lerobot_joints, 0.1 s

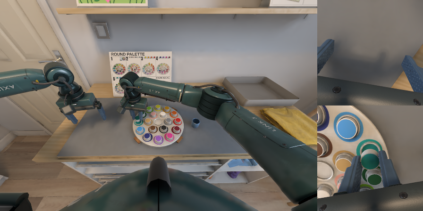R joints 79 -8 -84 63 -103 91 -100, 467 109 887, 0 0 -100, 17 99 0, 28. L joints 107 66 -108 114 -85 85 -123, 409 302 947, -1 0 -100, -17 98 0, 110. Torso joints 373. Base. Head 0 43. Camera 112 0 1305, 73 0 -68, 0 -100 0
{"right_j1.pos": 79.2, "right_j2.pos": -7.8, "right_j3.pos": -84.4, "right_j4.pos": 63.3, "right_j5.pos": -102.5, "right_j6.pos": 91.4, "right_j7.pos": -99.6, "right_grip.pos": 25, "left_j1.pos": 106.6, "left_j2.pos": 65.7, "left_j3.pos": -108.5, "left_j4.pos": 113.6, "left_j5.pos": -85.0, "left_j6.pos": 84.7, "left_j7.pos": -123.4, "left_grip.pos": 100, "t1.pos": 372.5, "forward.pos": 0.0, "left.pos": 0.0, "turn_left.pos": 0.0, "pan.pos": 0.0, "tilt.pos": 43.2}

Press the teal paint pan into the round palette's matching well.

{"right_j1.pos": 79.2, "right_j2.pos": -7.8, "right_j3.pos": -84.4, "right_j4.pos": 63.3, "right_j5.pos": -102.5, "right_j6.pos": 91.4, "right_j7.pos": -99.6, "right_grip.pos": 0, "left_j1.pos": 106.7, "left_j2.pos": 67.0, "left_j3.pos": -108.5, "left_j4.pos": 113.8, "left_j5.pos": -85.3, "left_j6.pos": 85.3, "left_j7.pos": -124.5, "left_grip.pos": 100, "t1.pos": 372.6, "forward.pos": 0.0, "left.pos": 0.0, "turn_left.pos": 0.0, "pan.pos": -0.2, "tilt.pos": 43.1}
